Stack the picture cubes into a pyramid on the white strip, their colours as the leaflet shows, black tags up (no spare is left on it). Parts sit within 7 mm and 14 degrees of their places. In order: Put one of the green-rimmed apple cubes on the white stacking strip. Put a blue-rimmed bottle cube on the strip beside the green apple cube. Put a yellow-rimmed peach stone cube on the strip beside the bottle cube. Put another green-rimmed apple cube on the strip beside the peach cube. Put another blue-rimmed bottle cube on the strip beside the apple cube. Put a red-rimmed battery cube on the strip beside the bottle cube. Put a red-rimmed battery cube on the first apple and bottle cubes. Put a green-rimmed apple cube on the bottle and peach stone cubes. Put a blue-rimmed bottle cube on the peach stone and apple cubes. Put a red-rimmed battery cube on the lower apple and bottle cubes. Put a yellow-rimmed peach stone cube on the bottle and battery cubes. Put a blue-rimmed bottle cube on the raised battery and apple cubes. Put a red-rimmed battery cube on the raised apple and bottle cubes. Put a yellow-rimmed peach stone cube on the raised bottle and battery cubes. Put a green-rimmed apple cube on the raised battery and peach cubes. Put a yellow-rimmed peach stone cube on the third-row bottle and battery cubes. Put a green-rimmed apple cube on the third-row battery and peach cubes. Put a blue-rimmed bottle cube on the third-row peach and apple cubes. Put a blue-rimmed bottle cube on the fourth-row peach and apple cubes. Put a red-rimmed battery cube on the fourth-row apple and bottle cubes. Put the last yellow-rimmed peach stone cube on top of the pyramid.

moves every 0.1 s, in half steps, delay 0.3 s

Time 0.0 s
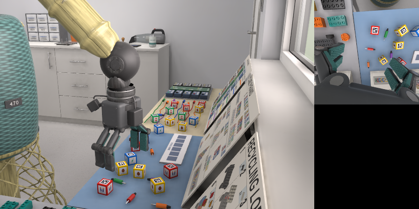C516 R480581417500600500557500582112e393442431

hold
B500500501
B500500505
B500500511
B500500517
B500500522
R500500502 B500500528
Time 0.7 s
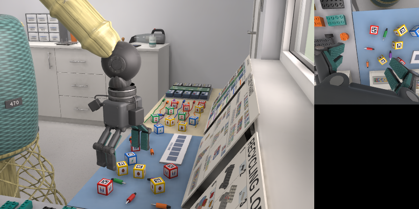C516 R481580418500600500556500583112e394442432

B500500533
R502500502 B500500538
B500500542
B500500547
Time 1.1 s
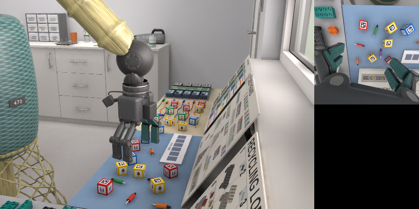C516 R490581432500600500549500587112e402442437

R500500502 B500500552
B500500556
B500500560
B500500564
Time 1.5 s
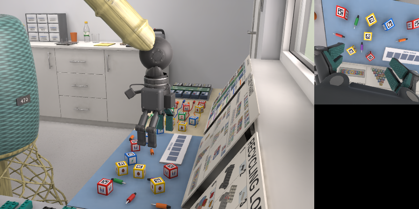C516 R501581451500600500538500593112e412442444

R500498502 B500500568
B500500570
B500500573
B500500577
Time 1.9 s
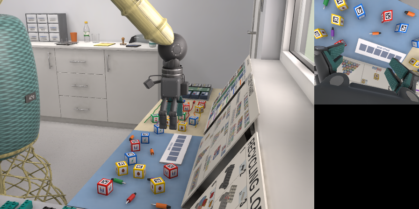C516 R513581483500600500519500598112e426442459

B500500579
B500500579
B500500582
B500500584
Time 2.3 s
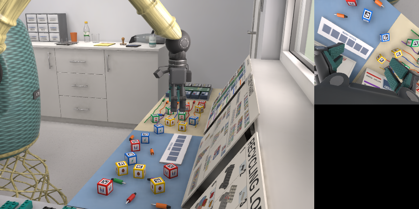C516 R519581530499600500493500600112e442442487

B500500583
B500500583
B500500584
B500500585
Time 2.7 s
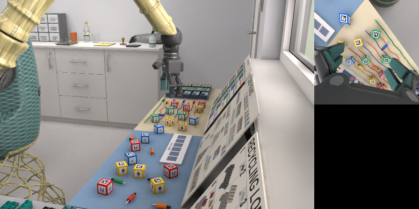C516 R514581570499600500471500596112e448442507

R498500502 B500500584
B500500583
B500500582
B500500580
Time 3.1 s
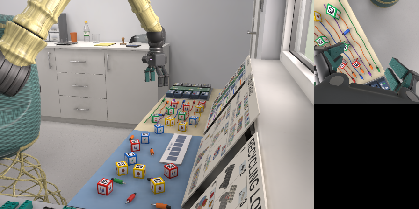C516 R495581619500600500445500584112e449442543

B500500577
B500500575
R500500498 B500500573
B500500570
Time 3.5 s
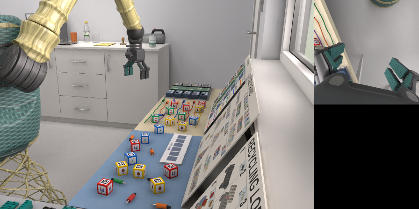C516 R468581654500600500426500567112e442442570

B500500567
B500500564
B500500559
R502498500 B500500555
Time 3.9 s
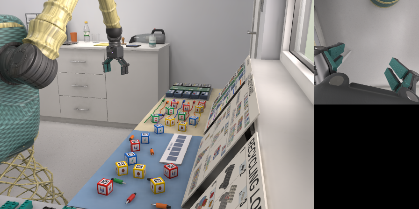C516 R437581679500600500413500550112e431442591

B500500551
B500500546
B500500542
R500500498 B500500537
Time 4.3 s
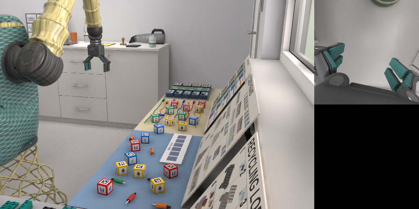C516 R410580694500600500406500534112e419442606

B500500532
B500500527
R502500500 B500500521
B500500515
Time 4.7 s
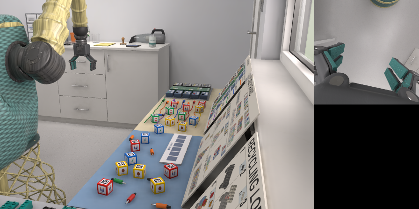C516 R393581700500600500403500524112e411442613

B500500510
B500500505
B504500501
B512500500
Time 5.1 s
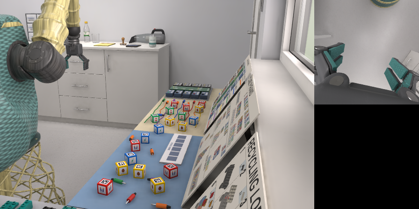C516 R383581703500600500402500518112e406442618

R502502502 B521500500
B531500500
B540500499
B548500499
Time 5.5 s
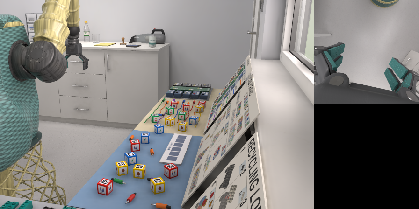C516 R382580707500600500402500517112e405442621

B556500500
B561500500
B565500500
B566500500
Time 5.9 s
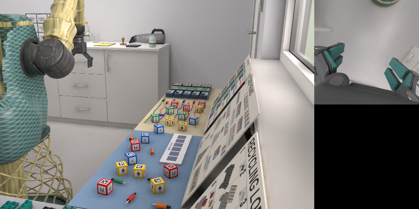C516 R386581728500600500402500517112e410442644

B566500500
B565500500
B561500500
B556500500
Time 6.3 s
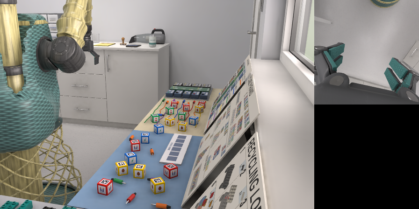C516 R391581757500600500402500517112e415442672

B549500500
B542500500
B533500500
B523500500
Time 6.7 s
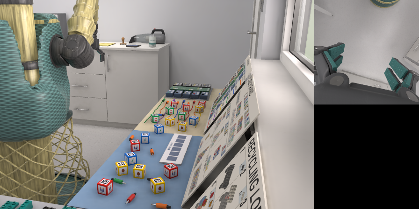C516 R396581782500600499402500517112e419442697

B513500500
B505500498
B500500492
B499500484
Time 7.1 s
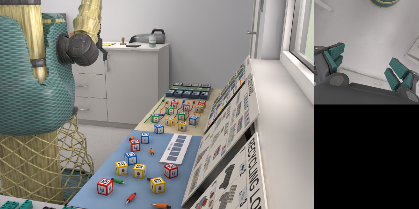C516 R398581792500600499402500517112e421442707

B499500475
R502500500 B499500466
B500500458
R502498498 B500500451
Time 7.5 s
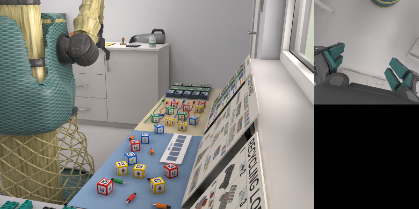C516 R404581791500600500402500521112e423442706

B499500443
B500500437
B500500432
B500500427
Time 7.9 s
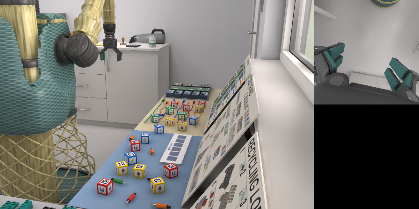C516 R431581781500600499407500536112e437442693

R502500498 B500500424
B500500422
B500500421
B500500420
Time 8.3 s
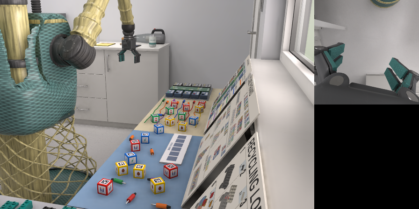C516 R465581760500600500417500556112e452442673

B500500420
B500500422
B500500424
B500500429
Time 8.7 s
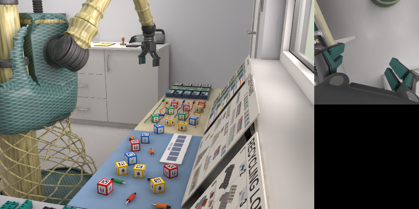C516 R493581733500600500431500572112e461442654

B500500432
B500500438
R498498502 B500500444
B500500451
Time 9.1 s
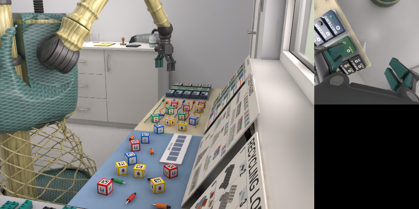C516 R516581698500600500449500586112e466442628

B500500459
R500500502 B500500468
B500500476
R498500502 B500500484
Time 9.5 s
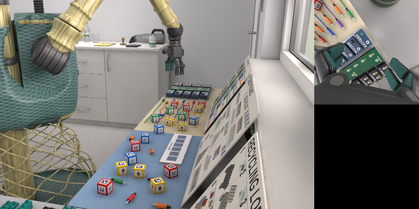C516 R527580671500600500464500593112e466442609

R498500504
hold
hold
hold
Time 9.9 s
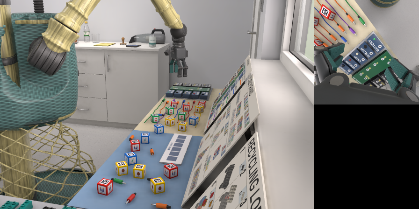C516 R530580660500600500470500595112e465442600

hold
R506486502500498500460
R518474505500496500460
R549482509500488500460
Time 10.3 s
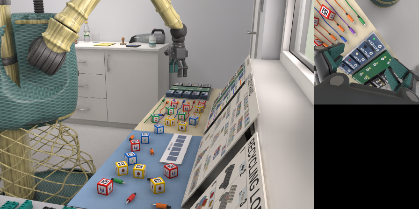C516 R530581660500600500470500595112e465442601

R579500512500478500460
R597514515500474500472
R603518517500474500500
R604520519500472498500
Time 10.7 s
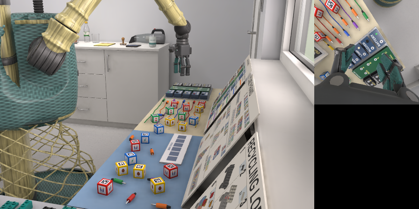C516 R537577662500600500463500593072e467443599

R605522517500472498500
R605522517500472498500
R606520519502472498500e562586504
R606520519502472498500e561592508
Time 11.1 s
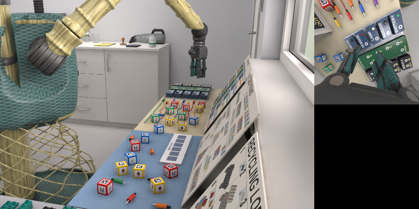C516 R560581666499600500445500583044e482457599

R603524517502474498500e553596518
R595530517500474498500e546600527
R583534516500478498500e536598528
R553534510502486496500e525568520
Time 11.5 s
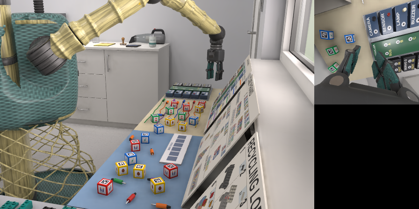C516 R584585669499600500428499570044e496476601

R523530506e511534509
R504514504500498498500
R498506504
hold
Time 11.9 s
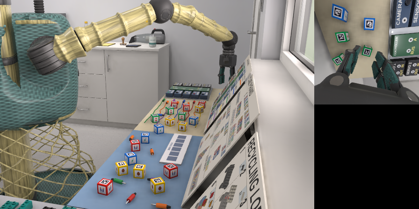C516 R599593672499600500420499560044e505497607

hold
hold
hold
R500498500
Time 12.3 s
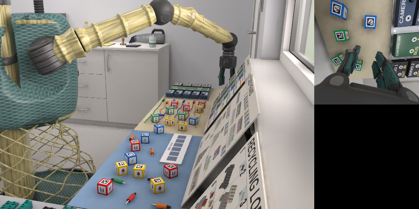C516 R599594672500600500419500559044e505499608

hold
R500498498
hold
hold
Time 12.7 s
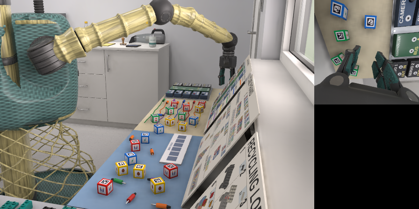C516 R599594672500600500419500559044e505499608

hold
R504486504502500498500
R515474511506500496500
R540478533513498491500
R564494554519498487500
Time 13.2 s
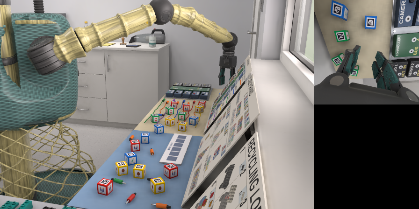C516 R599594672500600500419500559044e505498607

R577510563523498484500
R572516557523498482500
R549522541517498487500
R526524522509498491500
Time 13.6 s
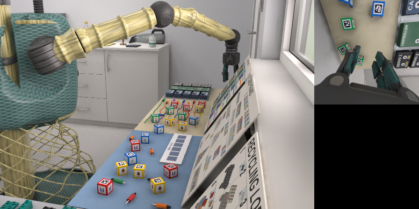C516 R607590679506599509419499559044e506504610

R511516507
hold
R498498502
hold
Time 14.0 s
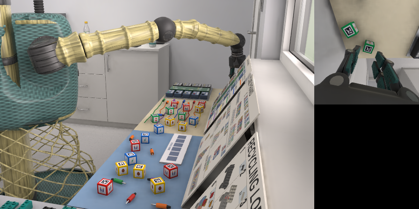C516 R619595688514597521418499557044e509520615

R500504502
R500520502
R496538504500498500500
R498542502
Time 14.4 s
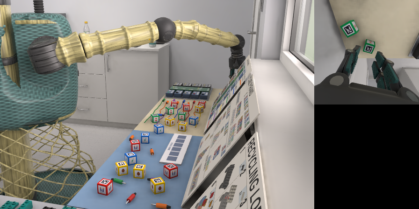C516 R619595688515597521418500557044e509519615

R500532500
R500518500
hold
hold
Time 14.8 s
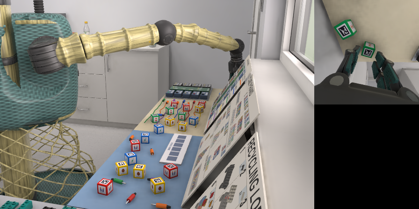C516 R619603688514597521417500556044e509524616

R498498500500500500477
hold
hold
hold
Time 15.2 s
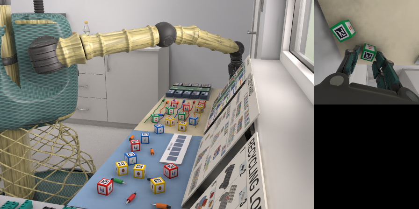C516 R619604689514597522417500556044e509524616

hold
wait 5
R500482500
R496462498
R485438489
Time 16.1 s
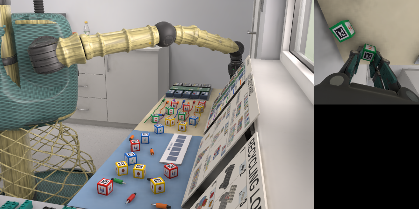C516 R618604689514597522417500556029e509524615

R472428476500498500500
R455436461e491390432
R436456446500496502500
R423476435500494502500
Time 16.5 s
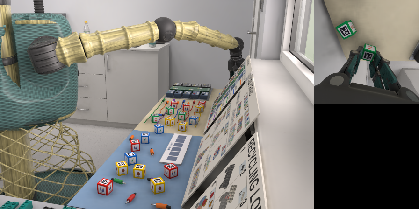C516 R616595687515596522417500556029e508510610

R419490430
R417498428498496502500
R419500426498496504500
R419500426498496504500
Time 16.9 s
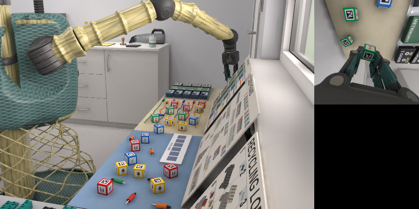C516 R604587677515596522416501554029e505491596

R417500426500494502500
R417500428500494502500
R419500428498496502500e465452432
R421502427498496502500
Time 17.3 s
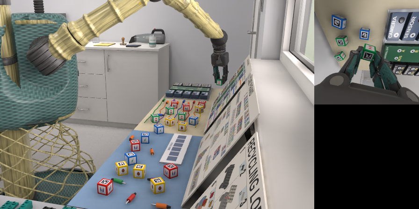C516 R586587660514596522414500552029e498473580

R422500423498496502500
R430500417498496502500
R440500412498494502500
R449502405
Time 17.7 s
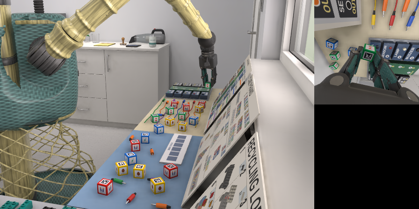C516 R568587644513596523413500549029e489461564

R457500401500496502500
R467500398498496502500
R472502394498496502500
R474502394498496500500e463504406
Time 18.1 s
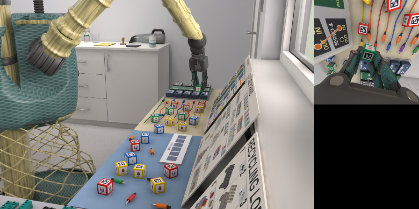C516 R554587625512596523411500546029e481453548

R472500394498496500500e459506407
R472500392498496500500e455506409
R472500394498496500500e452510413
R474500394498496502500e448512415
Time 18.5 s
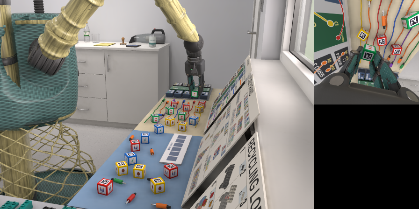C516 R547587602511596524410500543029e472453528

R474500392498496502500e444516416
R474500392498496500500
R472500392498496500500
R472498392498496500500
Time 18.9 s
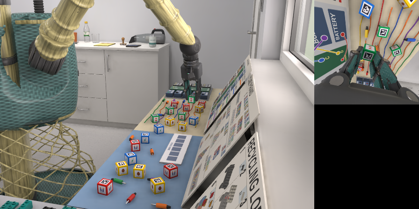C516 R540587576510596525408500539029e458456502

R472500394496496502500
R478502409496496502500e454492477
R480500419e473446538
R480498421498498500500e485422573
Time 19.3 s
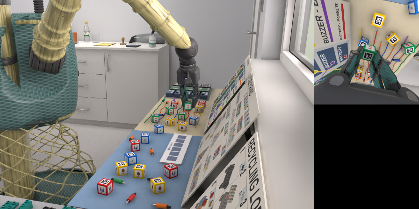C516 R534587555510596525407500537029e447460488

R478494411498496500500e489428575
R475496400496496500500e490446563
R474500392498496500500e491462547
R472502392498496500500e494474532
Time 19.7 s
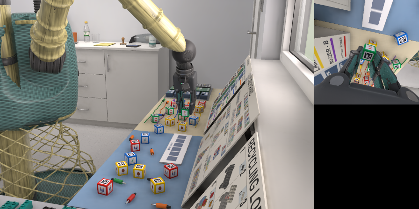C516 R529588536508596525406499534029e439452492

R470498394498496500500e498482522
R471496398498496500500e501490514
R473500398498494502500e503496508
R473502398e511500509
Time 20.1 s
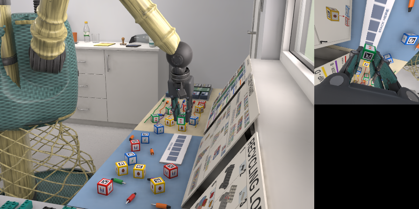C516 R522587510508596525405500531029e436442502

R473504404498496500500e521500517
R474506414498496500500e531502518
R484514441e535506518
R492520472e535508516
